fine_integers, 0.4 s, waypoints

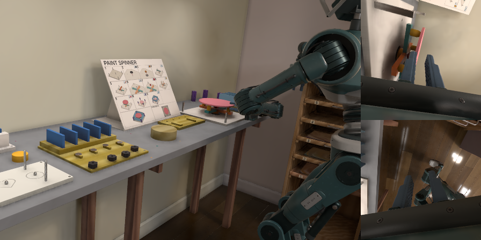R 285 -380 178, 0 0 -100, -87 -50 0, 29. L 479 -33 83, 99 2 -11, 11 0 99, 17. Base. Camera -158 1379 389, 53 -81 -25, -82 -57 10
28546,-37968,17848,-27214,15678,10,2900,47948,-3315,8333,12793,13017,11706,1699,0,0,0

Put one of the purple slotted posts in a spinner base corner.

28544,-37953,17907,-27218,15682,-3,2900,48756,5151,9692,14387,15839,10451,1699,22,1,0
